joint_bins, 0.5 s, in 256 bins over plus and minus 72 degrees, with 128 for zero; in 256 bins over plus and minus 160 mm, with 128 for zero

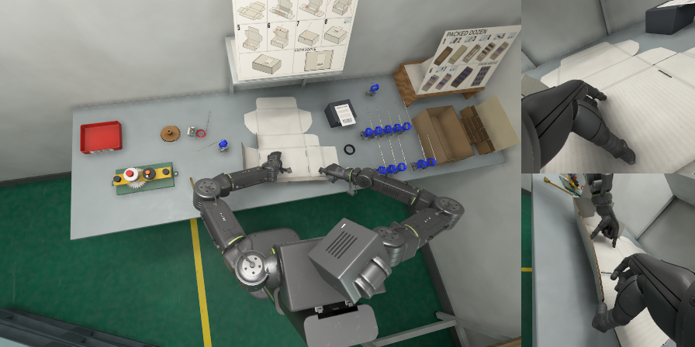R joints 44 78 -80 119 85 -17 -16, 397 -217 34, 4 24 -97, 68 70 20, 27, tips 13 12 91, 13 67 91, 5 37 62, -8 34 55, -18 33 50. L joints 69 27 -104 98 24 -44 104, 508 -25 10, -4 -41 -91, -99 10 -1, 63, tips 15 13 102, 14 -88 104, 6 -37 62, -9 -34 56, -18 -33 50. Torso joints 823. Base. Camera 142 246 1133, 27 -14 -95, -16 -98 9

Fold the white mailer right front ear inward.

141 113 130 120 124 114 141 85 128 128 128 128 128 128 128 128 128 128 128 128 128 128 128 128 128 128 128 128 128 128 153 127 126 129 127 127 128 128 128 128 128 128 128 128 128 128 128 128 128 128
